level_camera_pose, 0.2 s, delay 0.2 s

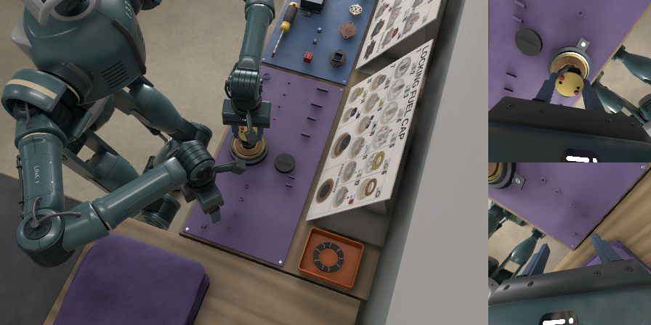R -123 1079 455, 1 100 0, 49 0 -87, 81. L -28 1107 651, 0 100 1, -99 0 11, 48. Base. Camera 1182, -3 89 46, 100 3 0
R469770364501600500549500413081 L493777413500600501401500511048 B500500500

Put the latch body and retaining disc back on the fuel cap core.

L493777412500600501401500511038
